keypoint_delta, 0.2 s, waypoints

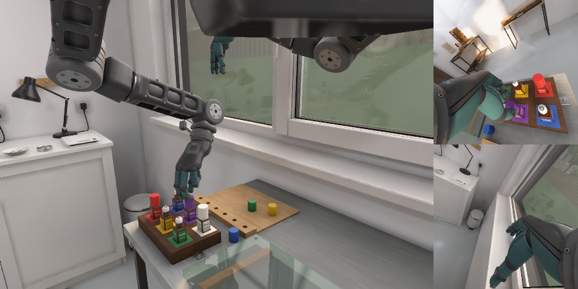R 6 11 1035, 0 100 0, -27 0 96, 96, tips 15 -12 123, 21 106 124, 4 106 125, -13 107 122. L -84 320 691, 0 100 0, 38 0 92, 27, tips 23 -27 124, 24 -72 126, 5 -67 125, -10 -41 59. Camera 432, -1 27 96, 100 3 0

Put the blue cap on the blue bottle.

R500500500500500500500500500 L505491497486500513513500485t494507500i500498500m501494501r500501504
